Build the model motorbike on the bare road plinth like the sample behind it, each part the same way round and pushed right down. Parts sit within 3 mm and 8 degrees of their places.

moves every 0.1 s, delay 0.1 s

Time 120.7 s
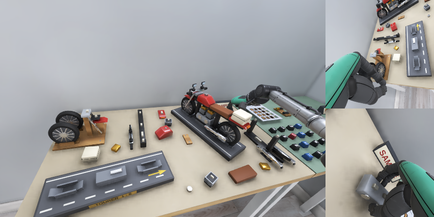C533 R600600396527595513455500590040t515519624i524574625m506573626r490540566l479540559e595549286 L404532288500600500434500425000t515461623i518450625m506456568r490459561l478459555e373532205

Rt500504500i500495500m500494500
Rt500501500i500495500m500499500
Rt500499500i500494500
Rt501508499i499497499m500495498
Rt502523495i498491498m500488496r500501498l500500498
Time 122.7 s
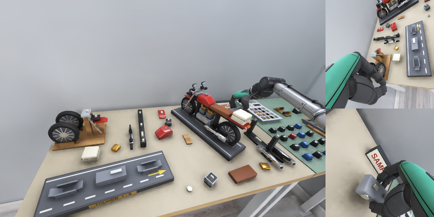C533 R601591396527595513456500590031t515522624i524569625m506569625r490542556l478542551e596546285 L404532288500600500434500425000t515461623i518450625m506456568r490459561l478459555e373532205

R500460497500498500500e504483499
R501452493500495500500e506480497
R502456485500485500500
R503466477500475500500
R505478471499469500500
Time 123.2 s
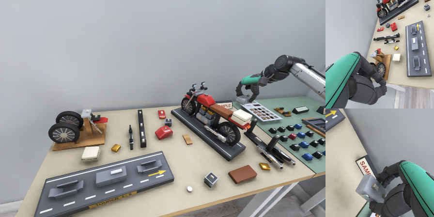C533 R601569389523595521433500574031t515522624i524569625m506569625r490543556l478542551e601539282 L404533288500600500434500425000t515461623i518450625m506456568r490459561l478459555e373533205

R506486468499467501500
R506494467499467501500
R506498467499467500500
R506500467499466500500
R505501466499466501500
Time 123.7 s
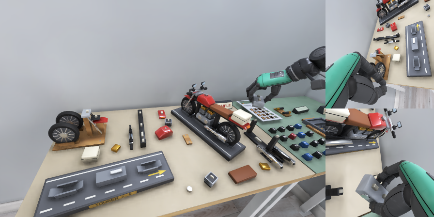C533 R604566373509595530404501527031t515522624i524569625m506569625r490543556l478542551e606539278 L404533288500600500434500425000t515461623i518450625m506456568r490459561l478459555e373533205

R505504466499467501500
R506507466499468500500
R505513468499471500500
R504519473499476500500
R503523482499486500500t502536487m500481493e506505493
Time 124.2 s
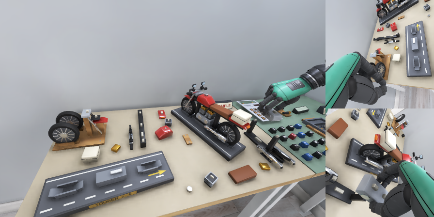C533 R606572356491595530404501471031t515522624i524569625m506569625r490543556l478542551e607540276 L404533288500600500434500425000t515461623i518450625m506456568r490459561l478459555e373533205

R501523491
R500515496
hold
R500500500
hold
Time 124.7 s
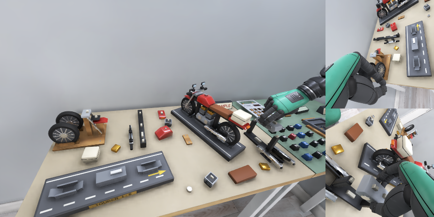C533 R606578354491595529405500469031t514522624i524569625m507569626r490543556l478542551e609542274 L404533288500600500434500425000t515461623i518450625m506456568r490459561l478459555e373533205

R500501500
R500510500499501501500
R500520501499502501500
R500526501
R500528500t505536487m498480492
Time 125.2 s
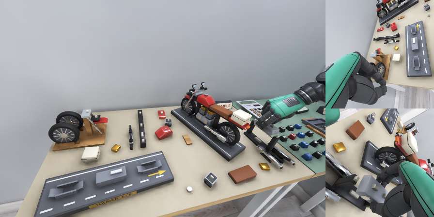C533 R606585355491596528404499471031t513522624i524569625m507569626r490543556l478542551e609544274 L404533288500600500434500425000t515461623i518450625m506456568r490459561l478459555e373533205

R500525500
R500520500
R500511499
R500503499
hold
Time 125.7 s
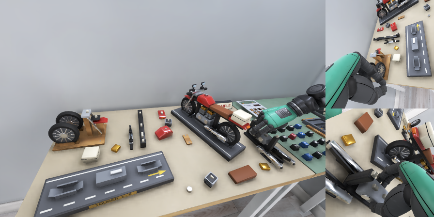C533 R606594355490595528404499471031t514522624i524569625m506569626r490543556l478542551e609547274 L404533288500600500434500425000t515461623i518450625m506456568r490459561l478459555e373533205

hold
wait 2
R500501499
R500502499501500500500
R500502499
R500502500
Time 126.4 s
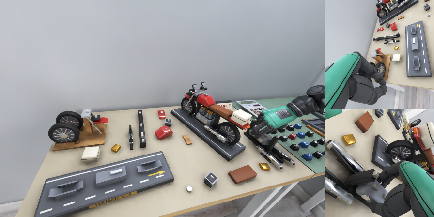C533 R606595355490595529404499471031t514522624i524569625m506569626r490543556l478542551e609548273 L404533288500600500434500425000t515461623i518450625m506456568r490459561l478459555e373533205

R500503500
R500503500
R500503500
R500503499
hold
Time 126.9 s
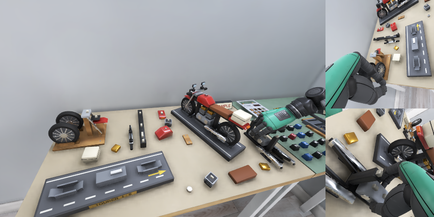C533 R606597355490595529404499471031t514522624i524569625m506569626r490543556l478542551e609548273 L404533288500600500434500425000t515461623i518450625m506456568r490459561l478459555e373533205

hold
R500501500
hold
R500502500
R500504500
R500507500
R500508500
R501508500
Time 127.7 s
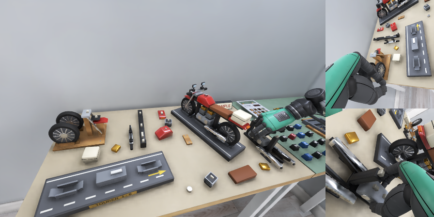C533 R606598355490595529404499471031t514522624i524569625m506569625r490543556l478542551e609549274 L404533288500600500434500425000t515461623i518450625m506456568r490459561l478459555e373533205

R501509500
R501511500
R501511500
R501511500499500500500
R501512500
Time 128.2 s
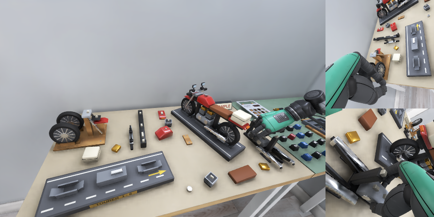C533 R606599355490595530404499471031t513522624i523568625m506569625r490543556l478542551e609549274 L404533288500600500434500425000t515461623i518450625m506456568r490459561l478459555e373533206

hold
R501512501
R501513501
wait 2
R501506500499500500500t506539485
R501501500500500500500
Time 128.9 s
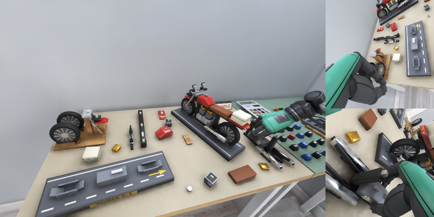C533 R606599355490595530404499471031t513522624i523568625m506568625r490543556l478542551e610549274 L404533288500600500434500425000t515461623i518450625m506456568r490459561l478459555e373533206

R501498500
R500495500i498481494m499480492
R500490500
R500485500
R500484499
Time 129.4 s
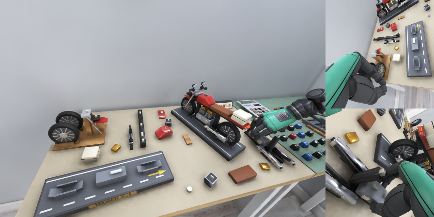C533 R606596355490595530404499471031t514522624i524568625m505568625r490543556l478542551e610548272 L404532288500600500434500425000t515461623i518450625m506456568r490459561l478459555e373532205

R500486499
R500491499
hold
hold
R500499500
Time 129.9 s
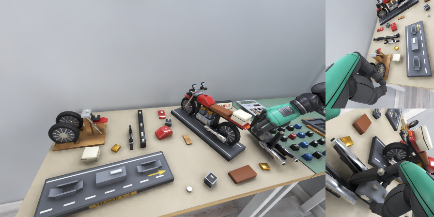C533 R606591354490595530404499471031t514522624i524568625m505568625r490543556l478542551e610547272 L404533288500600500434500425000t515461623i518450625m506456568r490459561l478459555e373533205

hold
hold
Rt503539485
R500495499
R500485499
R500472500
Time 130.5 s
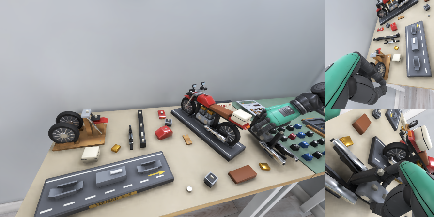C533 R606590354490595530404499471031t513522624i524568625m505569625r490543556l478542551e610546272 L404533288500600500434500425000t515461623i518450625m506456568r490459561l478459555e373533205

R499457500
R499447499
R500441499
R499439499499501500500
R496440499499504500500
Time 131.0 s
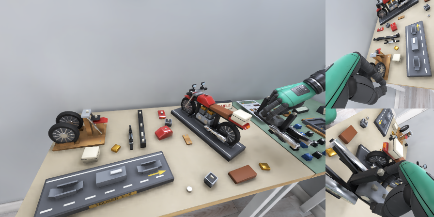C533 R606564354490595531404499471031t513522624i524568625m505569625r490543556l478542551e607538276 L404533288500600500434500425000t515461623i518450625m506456568r490459561l478459555e373533205

R490443497500508500500e499481500
R478450492500511499500e510490489
R466461487499512499500e515501482
R455477483499512500500e519506477
R448491481499512501500
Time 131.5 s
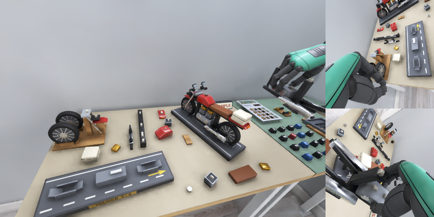C533 R593538349498595531400501491031t513522624i524568625m505569625r490543556l478542551e612534270 L404533288500600500434500425000t515461623i518450625m506456568r490459561l478459555e373533205

R445497481499513501500
R445500481499514501500
R445500480499515501500
R446500480500515501500
R446500481500515501500
